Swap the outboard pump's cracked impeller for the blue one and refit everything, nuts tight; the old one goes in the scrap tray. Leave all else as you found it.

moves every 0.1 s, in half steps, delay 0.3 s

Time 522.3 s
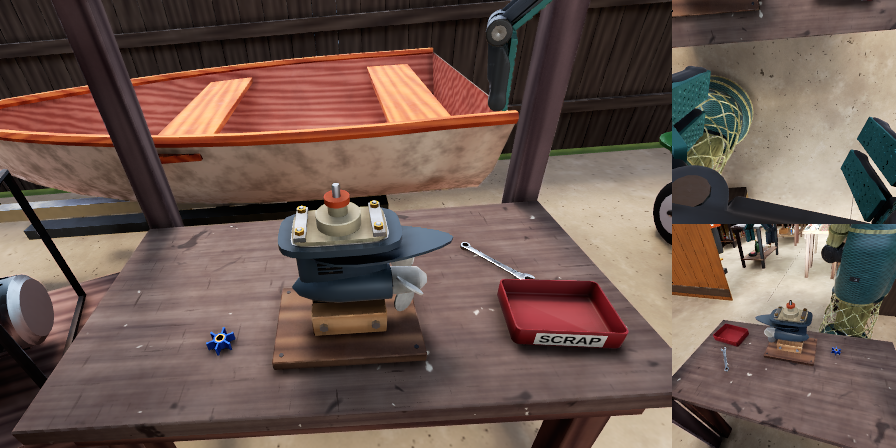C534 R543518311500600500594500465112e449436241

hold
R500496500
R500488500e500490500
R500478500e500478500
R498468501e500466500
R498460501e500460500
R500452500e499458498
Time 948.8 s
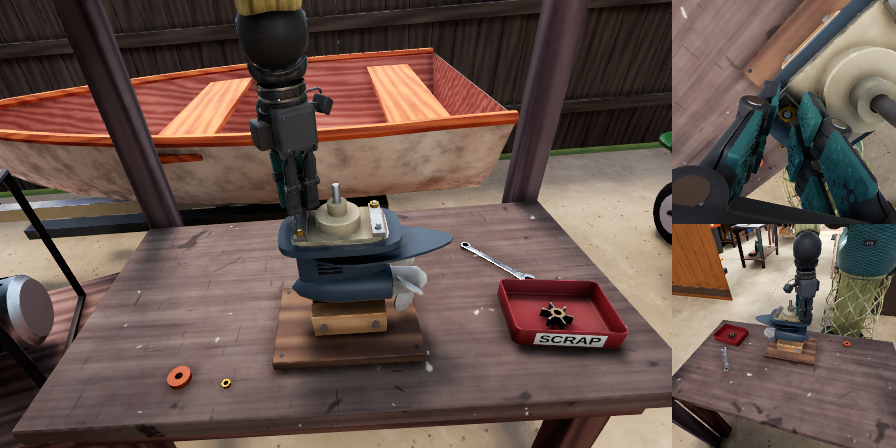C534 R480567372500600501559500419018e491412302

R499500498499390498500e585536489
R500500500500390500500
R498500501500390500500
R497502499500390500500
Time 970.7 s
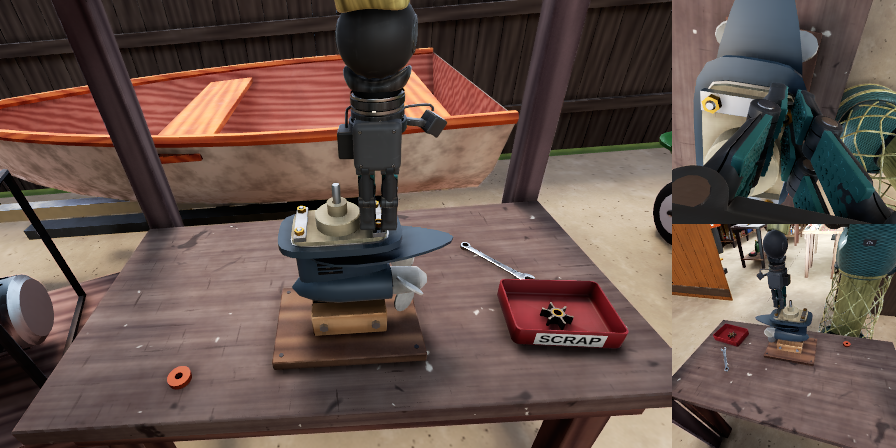C534 R510569357500600501478501402007e489408298

R498502501500526500500
hold
hold
R498502501500500500511
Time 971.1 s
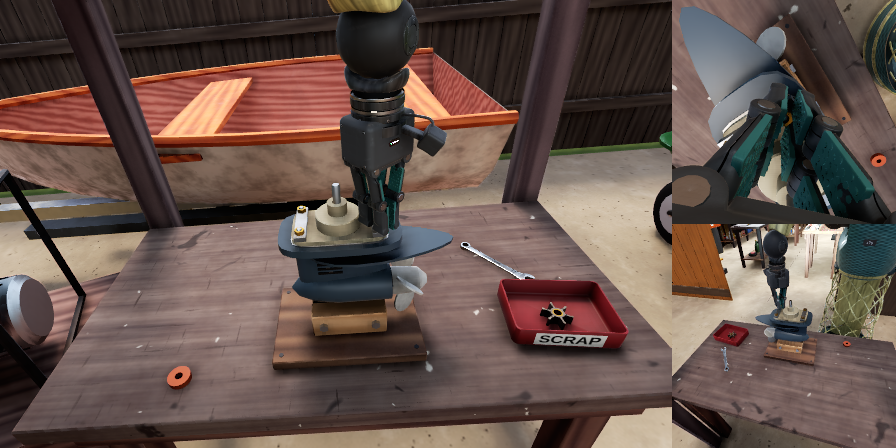C534 R510569357500600501421500439007e476409302

hold
hold
hold
R497498499500480500500
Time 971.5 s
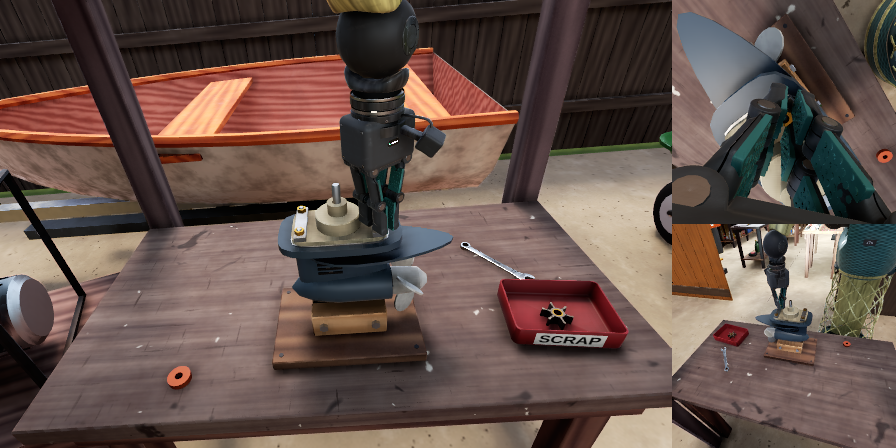C534 R510569357500600501420500441009e475409303

R499492498499436498500e544488480
R501488497499402498500e568484469
R503486498500390500500e576488467
R503490498500390500500
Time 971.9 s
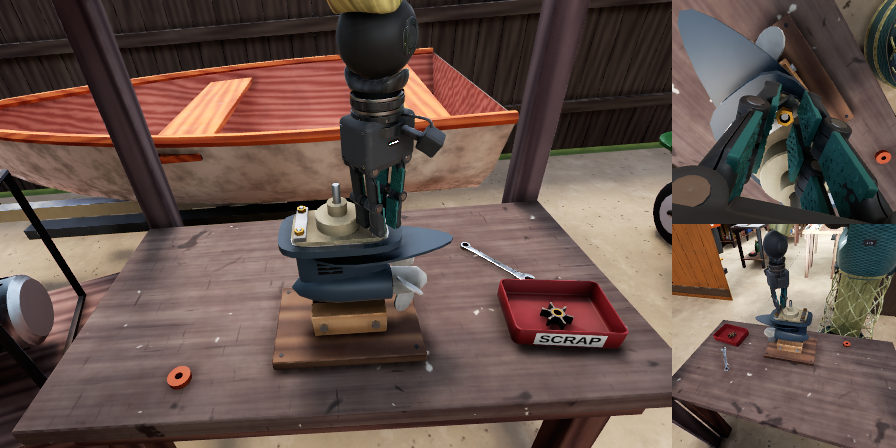C534 R510569358500600501423500436018e476409302

R502496499500390500500
R498500501500390500500
R500500500500390500500
R500500500500390500500
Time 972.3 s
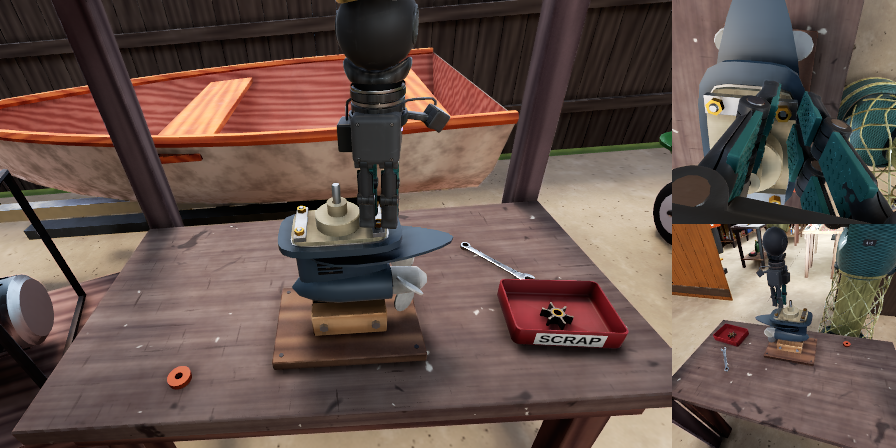C534 R510566357500600501491501400018e491407296

R499500498500390500500e581518473
R500500500500392500500
R500500500500390500500
R500500500500390500500e581530473
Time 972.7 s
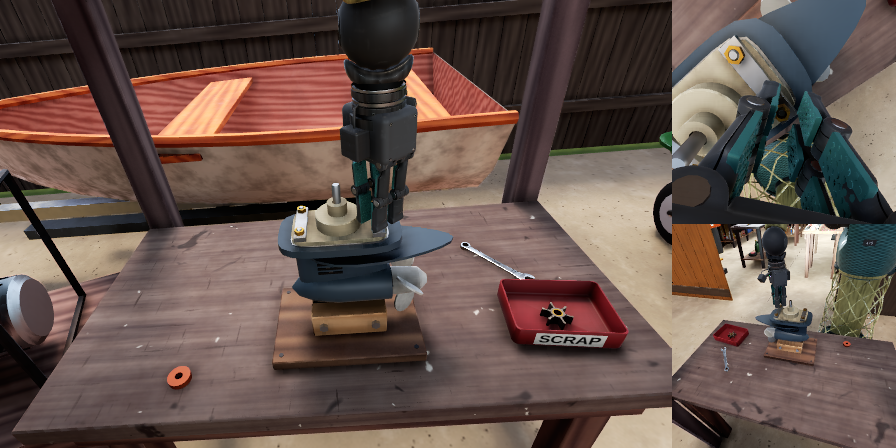C534 R510566357500600501568501427018e507408291

R497500499500390500500
R500500500500392500500e580538471
R500500500500390500500
R498500501500390500500e572546474
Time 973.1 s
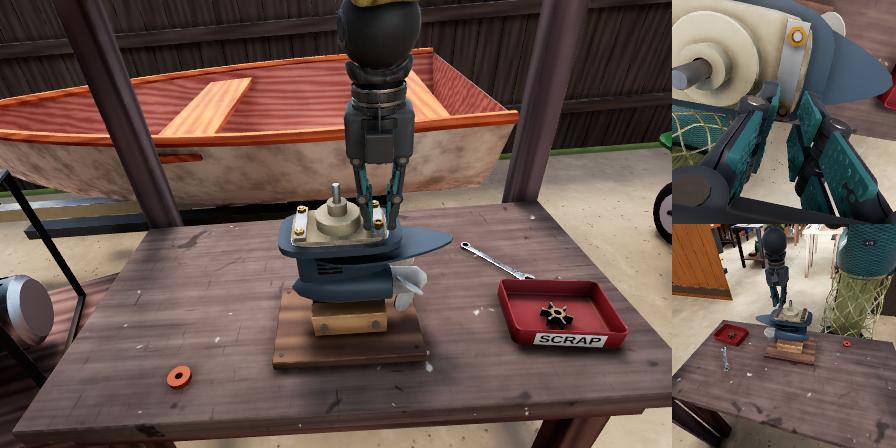C534 R510566357500600501600500502018e525413285

R497500499500390500500
R499498498500390500500e563546477
R499500498500390500500
R498502501500390500500e550548483
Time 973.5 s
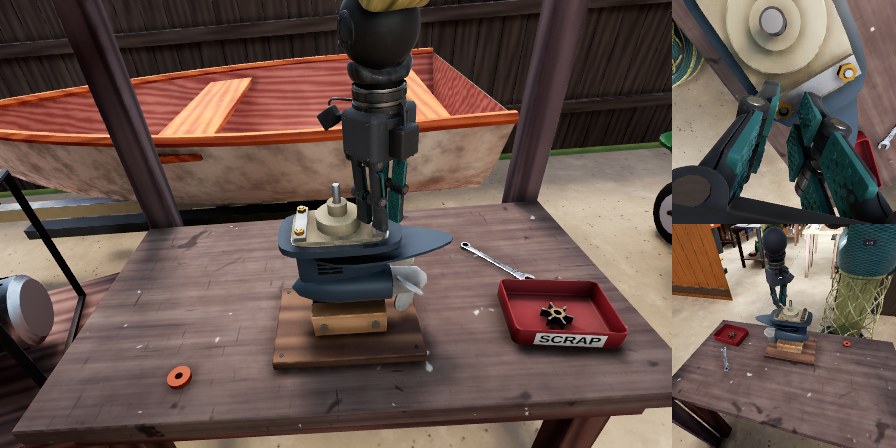C534 R510566357500600500566500575018e542422280

R497506502500390500500
R498510501500390500500
R497512499500388500500e536546491
R496512500501398502500e534544490
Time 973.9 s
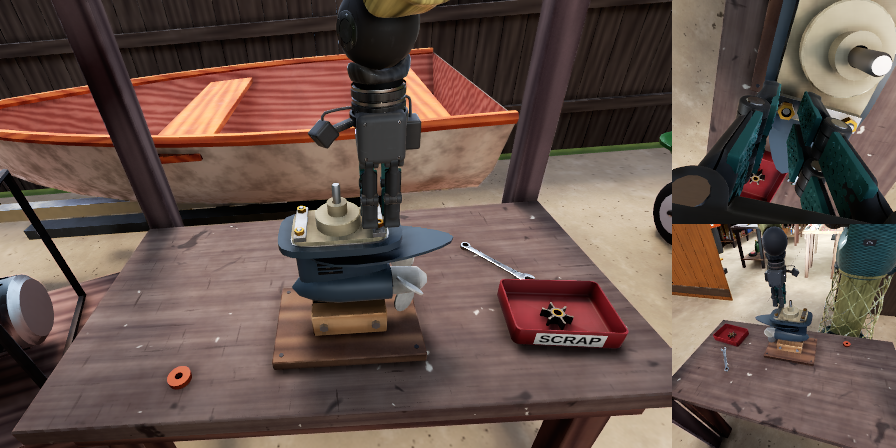C534 R510566357500600500489500599018e554432276

R498510501501420502500e522532495
R498506501500448500481e512518498
R497502499500476500500
hold
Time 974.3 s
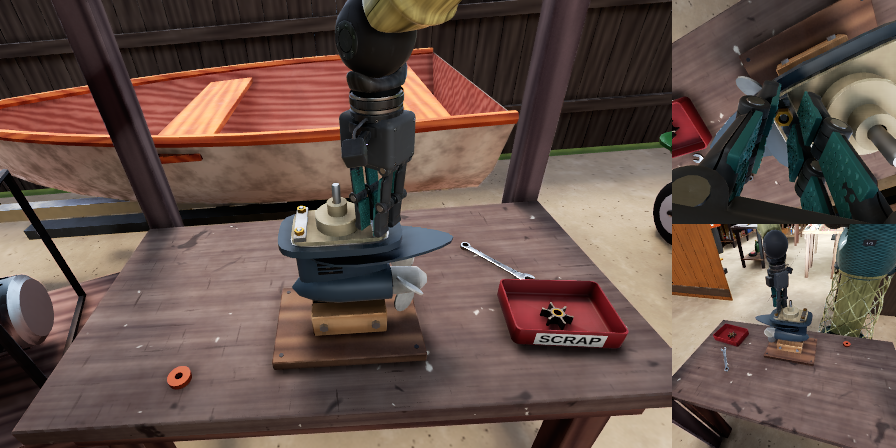C534 R510569357500600500421500561018e561442274

hold
hold
hold
R497500499500510500500
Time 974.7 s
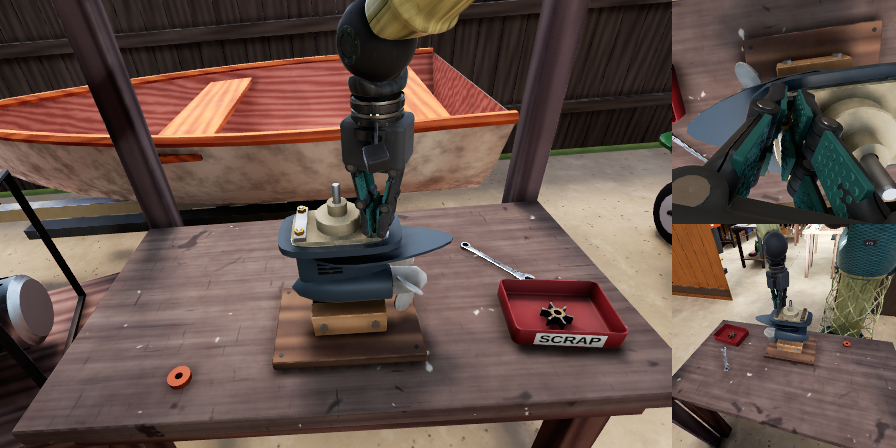C534 R510570357500600500408500540007e563444274

R497500499500534500500
R497500499500562500500
R497500499500586500500e478474510
R497500499500600500500
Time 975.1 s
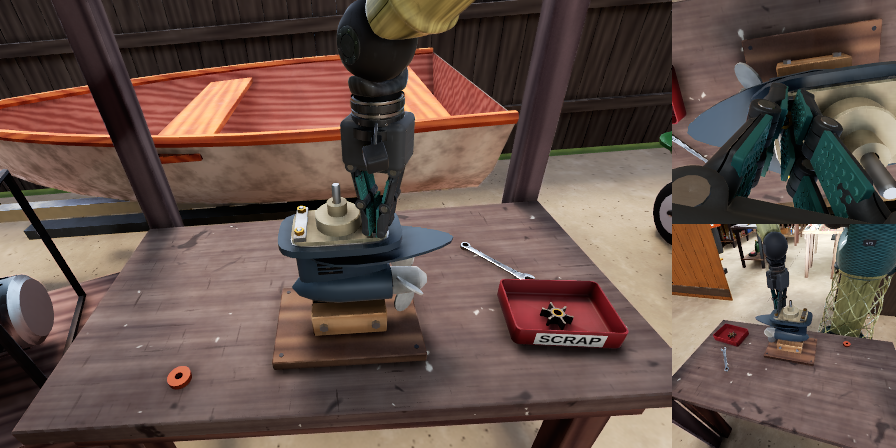C534 R510570357500600500410499543007e563444274

R498500501500608500500e468468516
R498500501500610500500
R498500501500610500500
R497500499500610500500e450456521
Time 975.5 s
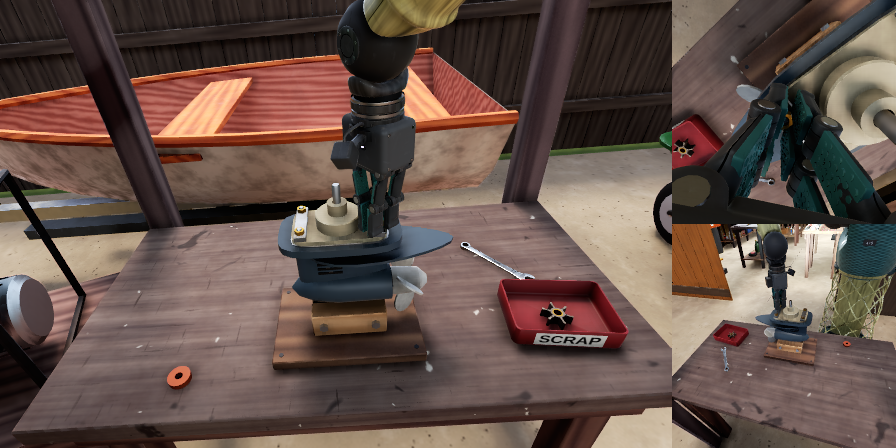C534 R510570357500600501449499586007e558438276

R497500499500612500500
R497500499500612500500
R497500499500610500500e437458523
R498500501500610500500
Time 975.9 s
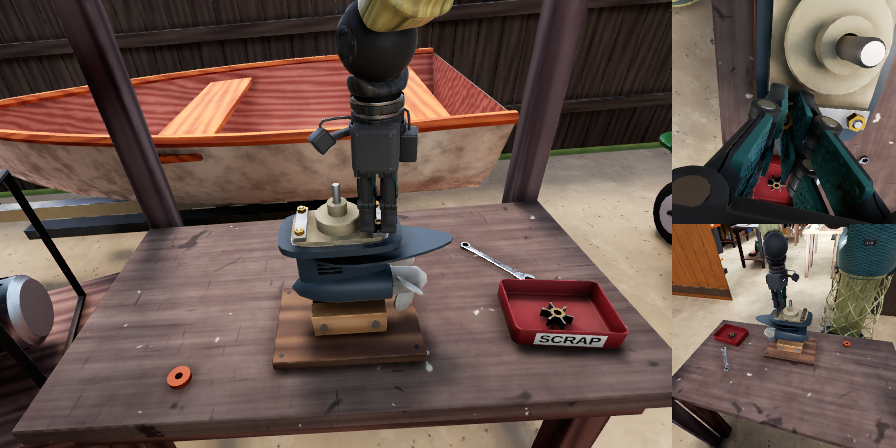C534 R510570357500600501529500596007e549429280

R498500501500610500500
R497500499500612500500e422462529
R497500499500612500500
R497500499500612500500
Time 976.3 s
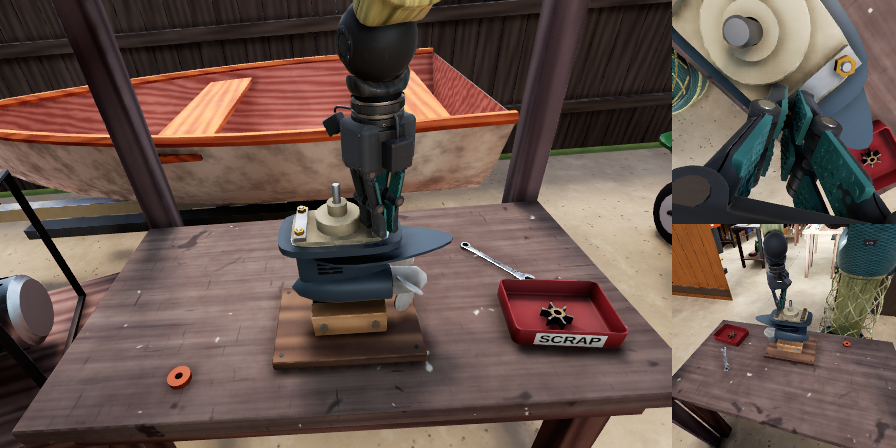C534 R510570357500600500590500543007e535420284

R498500501499610498500e422478528
R498500501500612500500
R498500501500612500500
R497500499500610500500
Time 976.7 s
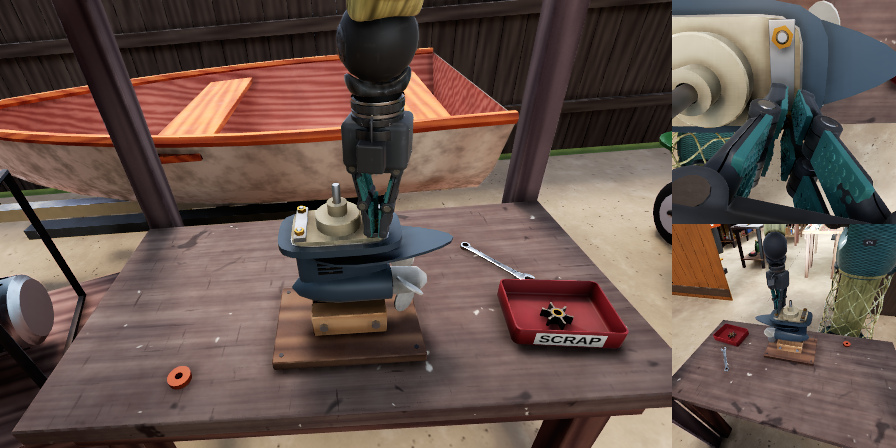C534 R510570357500600500592500461007e518413290

R497500499500610500500
R497500499500612500500
R498500501500612500500e430498523
R498500501500612500500
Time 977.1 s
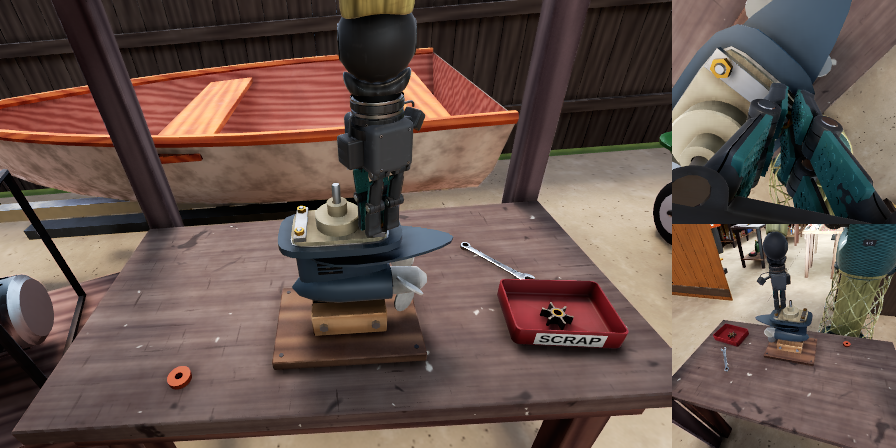C534 R510570357500600500533500406007e502409295

R498500501500610500500
R498500501500594500500
R498500501500552500500
hold
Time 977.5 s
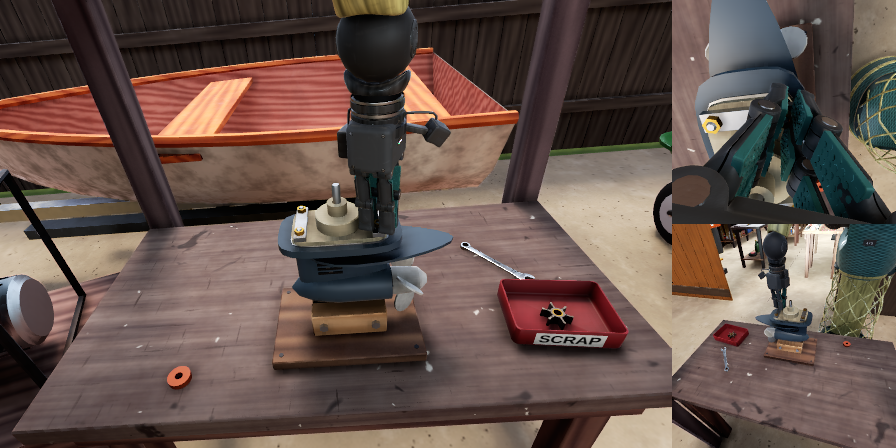C534 R510570357500600500452500412007e486409300

hold
R498500501500500500511
hold
hold
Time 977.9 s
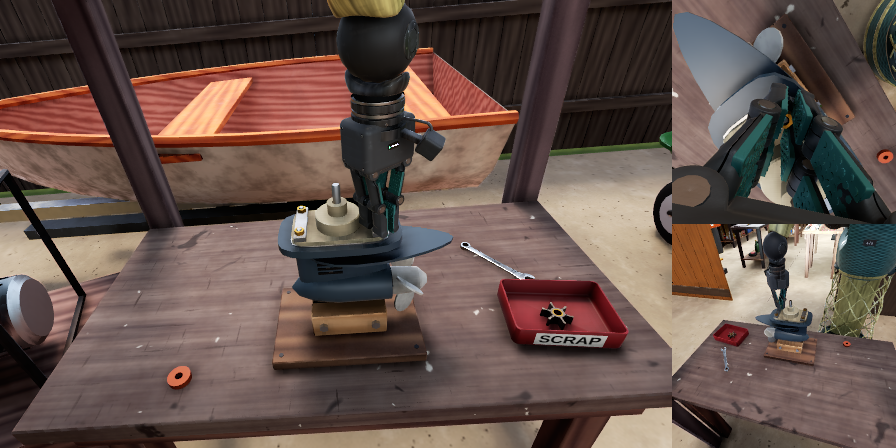C534 R510570357500600500419500441007e477410303

R497500499500498500500
R497500499500496500500
R499496498500462500500
R499490498500416500500e562486475
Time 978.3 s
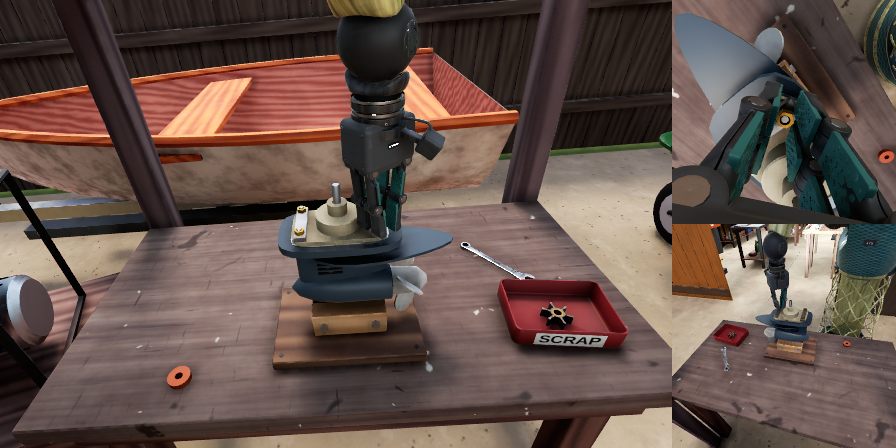C534 R510570358500600500419500441017e477410303

R501486497500392500500
R503488498500390500500
R502492499500390500500
R500498500500390500500
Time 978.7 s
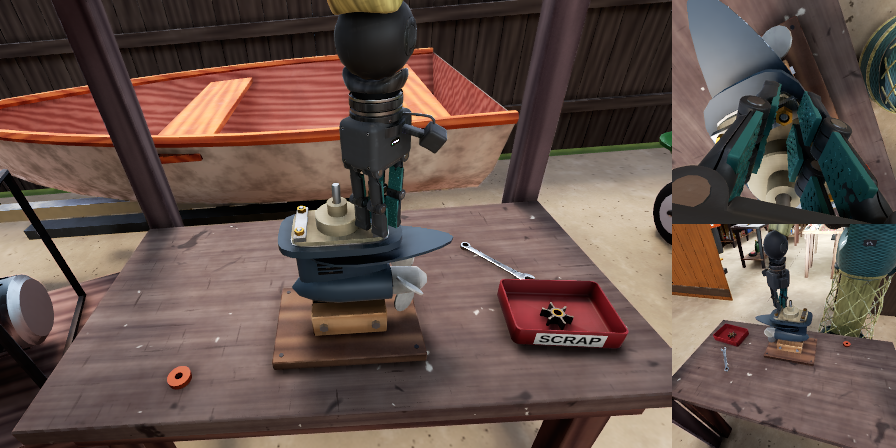C534 R509569357500600500440500420018e483408300

R500500500500390500500e583508472
R500500500500390500500
R500500500500390500500
R499500498500390500500
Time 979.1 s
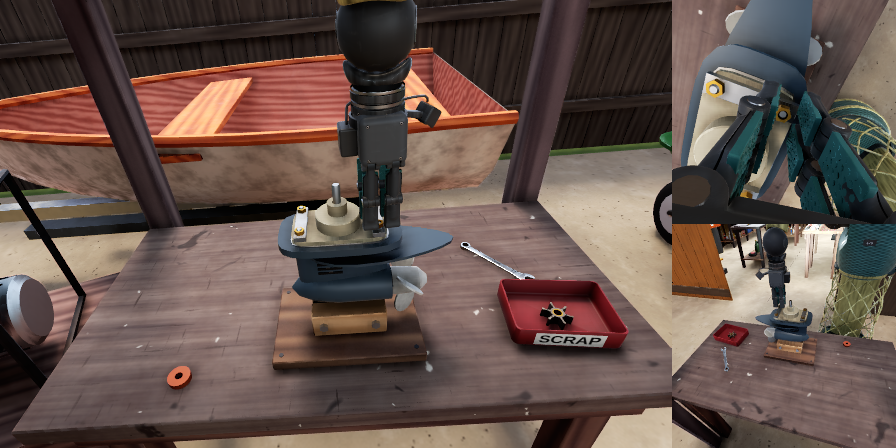C534 R510567357500600501520500402018e498407295

R498500501500392500500
R500500500500390500500e585530471
R500500500500390500500
R500500500500392500500
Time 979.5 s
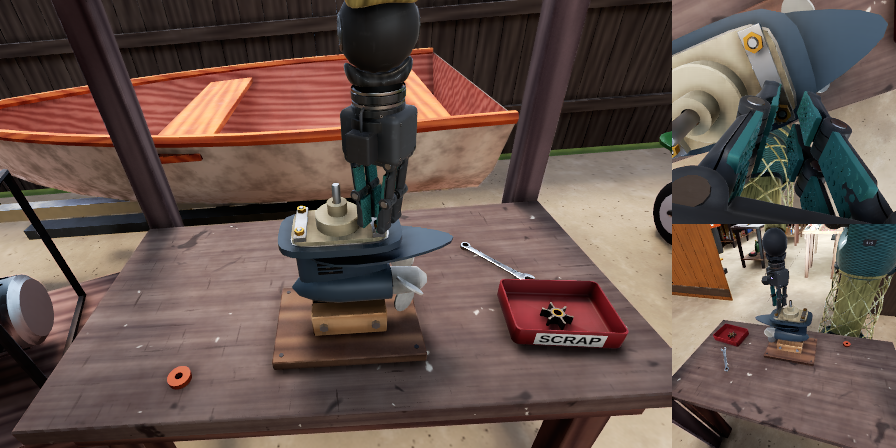C534 R510567357500600501586500449018e515410289

R497500499500390500500e578542471
R497500499500390500500
R500500500500390500500
R500498500500390500500e563546477
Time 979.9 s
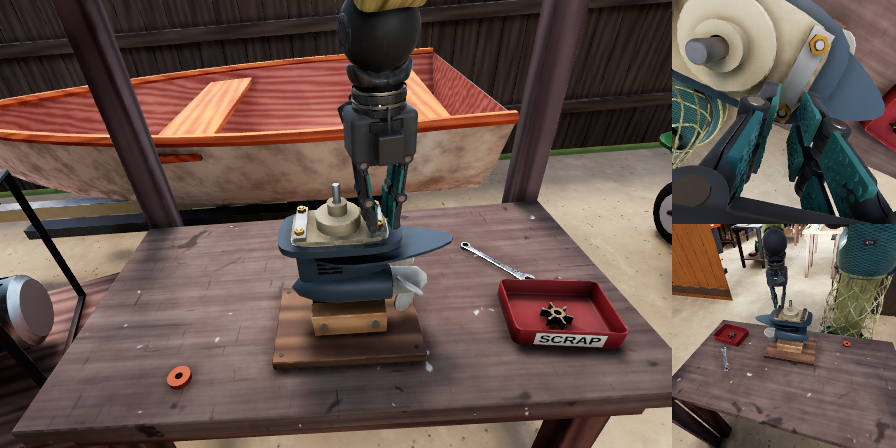C534 R510567357500600500595500530018e533417283

R497500499500390500500
R497500499500390500500e553548480
R498502501500390500500
R498506501500390500500
